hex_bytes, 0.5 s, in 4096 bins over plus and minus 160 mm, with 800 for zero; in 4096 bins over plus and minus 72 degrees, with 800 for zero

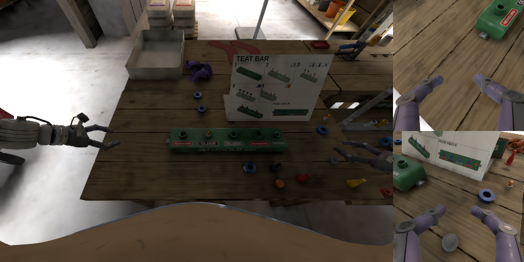R 584 522 265, -40 52 75, 88 0 47, 38, tips 0 -28 146, 0 27 147. L -325 488 288, 49 77 41, 64 0 -77, 48, tips 0 33 146, 0 -32 147. Base. Head 0 57. Camera 603, 0 84 54, 100 0 0

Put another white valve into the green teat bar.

72D8F361F647753932B248008008008008008008008008008008008009D6800800800800800800800800800800800
